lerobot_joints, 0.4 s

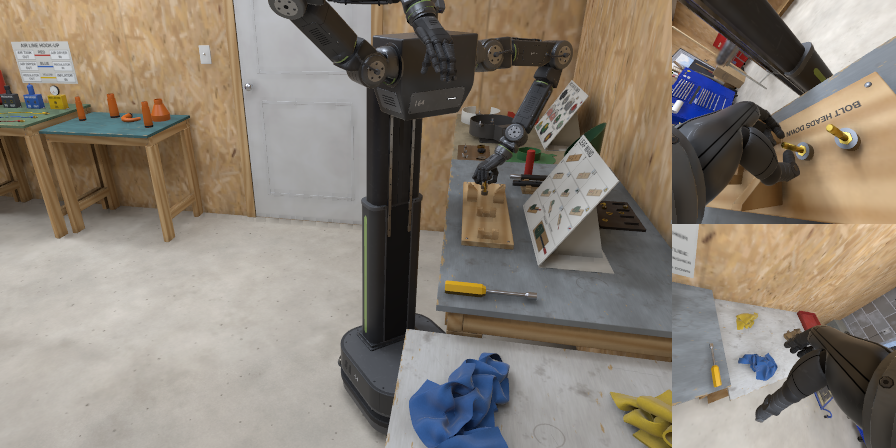R joints -4 128 33 124 -73 63 -126, 423 -231 1418, 0 0 -100, 100 0 0, 81, tips 13 -10 103, 18 89 104, 3 90 105, -11 90 102, -24 88 86. L joints 9 92 -95 126 115 -10 -131, 69 279 935, 11 -6 -99, 30 95 -2, 11, tips 14 -23 90, 14 -56 92, 5 -37 62, -8 -34 55, -18 -33 50. Torso joints 927. Base. Camera 1329 -921 1595, -81 39 -43, 44 90 -3
{"right_j1.pos": -4.2, "right_j2.pos": 128.1, "right_j3.pos": 33.2, "right_j4.pos": 124.4, "right_j5.pos": -73.3, "right_j6.pos": 63.3, "right_j7.pos": -126.0, "right_grip.pos": 100, "right_thumb_x.pos": 12.5, "right_thumb_y.pos": -10.4, "right_thumb_z.pos": 103.3, "right_index_x.pos": 17.7, "right_index_y.pos": 89.0, "right_index_z.pos": 104.3, "right_middle_x.pos": 3.3, "right_middle_y.pos": 89.6, "right_middle_z.pos": 105.3, "right_ring_x.pos": -10.5, "right_ring_y.pos": 89.9, "right_ring_z.pos": 102.2, "right_little_x.pos": -23.7, "right_little_y.pos": 87.8, "right_little_z.pos": 85.8, "left_j1.pos": 9.2, "left_j2.pos": 91.6, "left_j3.pos": -95.1, "left_j4.pos": 126.1, "left_j5.pos": 115.1, "left_j6.pos": -9.5, "left_j7.pos": -131.0, "left_grip.pos": 13, "left_thumb_x.pos": 14.4, "left_thumb_y.pos": -23.0, "left_thumb_z.pos": 90.5, "left_index_x.pos": 14.4, "left_index_y.pos": -55.8, "left_index_z.pos": 91.9, "left_middle_x.pos": 5.4, "left_middle_y.pos": -36.5, "left_middle_z.pos": 62.0, "left_ring_x.pos": -8.0, "left_ring_y.pos": -34.2, "left_ring_z.pos": 55.2, "left_little_x.pos": -17.9, "left_little_y.pos": -32.9, "left_little_z.pos": 49.9, "t1.pos": 927.0, "forward.pos": 0.0, "left.pos": 0.0, "turn_left.pos": 0.0}

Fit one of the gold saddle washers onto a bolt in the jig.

{"right_j1.pos": -4.1, "right_j2.pos": 128.0, "right_j3.pos": 33.2, "right_j4.pos": 124.4, "right_j5.pos": -73.3, "right_j6.pos": 63.3, "right_j7.pos": -126.0, "right_grip.pos": 100, "right_thumb_x.pos": 12.5, "right_thumb_y.pos": -10.3, "right_thumb_z.pos": 103.3, "right_index_x.pos": 17.8, "right_index_y.pos": 89.0, "right_index_z.pos": 104.3, "right_middle_x.pos": 3.3, "right_middle_y.pos": 89.6, "right_middle_z.pos": 105.3, "right_ring_x.pos": -10.6, "right_ring_y.pos": 89.9, "right_ring_z.pos": 102.2, "right_little_x.pos": -23.7, "right_little_y.pos": 87.8, "right_little_z.pos": 85.8, "left_j1.pos": 10.2, "left_j2.pos": 96.4, "left_j3.pos": -94.2, "left_j4.pos": 129.1, "left_j5.pos": 117.1, "left_j6.pos": -12.9, "left_j7.pos": -131.5, "left_grip.pos": 21, "left_thumb_x.pos": 13.5, "left_thumb_y.pos": -18.0, "left_thumb_z.pos": 90.5, "left_index_x.pos": 13.4, "left_index_y.pos": -60.8, "left_index_z.pos": 91.9, "left_middle_x.pos": 5.4, "left_middle_y.pos": -36.6, "left_middle_z.pos": 62.2, "left_ring_x.pos": -8.1, "left_ring_y.pos": -34.2, "left_ring_z.pos": 54.7, "left_little_x.pos": -17.4, "left_little_y.pos": -33.2, "left_little_z.pos": 49.2, "t1.pos": 927.0, "forward.pos": 0.0, "left.pos": -0.1, "turn_left.pos": 0.0}
